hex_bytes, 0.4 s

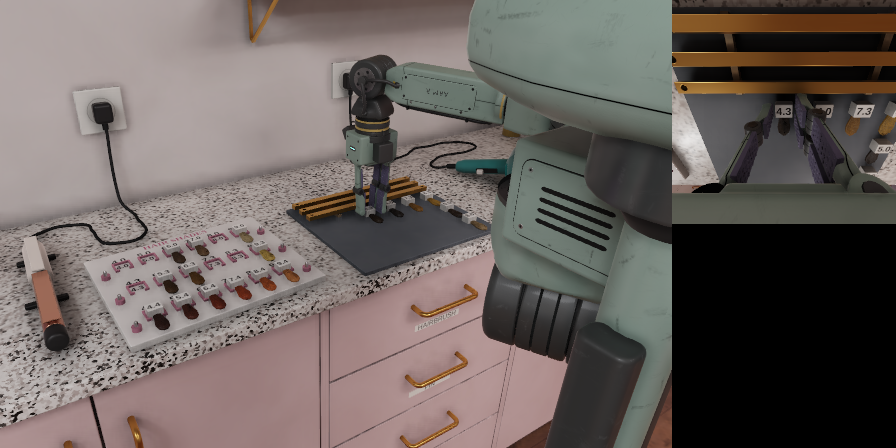R 69 443 969, 0 100 0, 85 0 53, 27. Base. Camera 476, 0 45 89, 100 -1 0

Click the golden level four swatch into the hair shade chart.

800800800800800800E6D800800800
